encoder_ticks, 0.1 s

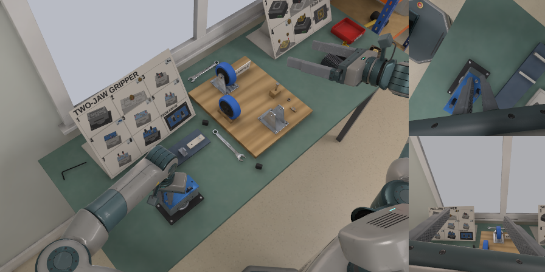R joints 83 78 -29 144 74 -81 -111, 500 -342 515, 94 17 -30, 10 -97 -24, 128. L joints 98 31 -104 110 -86 78 -149, 553 114 113, -1 0 -100, 74 68 0, 16. Torso joints 658. Base. Camera 173 350 1212, 37 -38 -85, -66 -75 4
2987,2936,1721,3690,2886,1128,791,128,3166,2399,862,3301,1064,2938,350,16,658,0,0,2048

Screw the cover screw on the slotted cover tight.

2987,2937,1722,3690,2887,1129,791,128,3167,2399,862,3304,1062,2937,352,22,658,0,0,2048
